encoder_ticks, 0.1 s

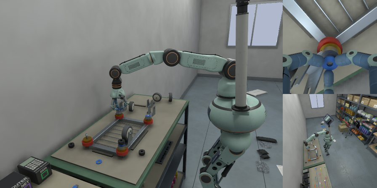R joints -24 65 38 -3 70 6, 631 288 90, 1 0 -100, 94 33 1, 22, tips 0 -19 132, 17 8 132, -18 8 132. Torso joints 301. Base. Camera 18 1272 607, 39 -86 -34, -92 -40 -4
1772,2790,2482,2016,2849,2115,22,0,-19,132,17,8,132,-18,8,132,301,0,0,2048

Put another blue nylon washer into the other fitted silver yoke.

1773,2793,2482,2016,2845,2114,7,0,-17,131,14,7,131,-15,7,131,301,0,0,2048
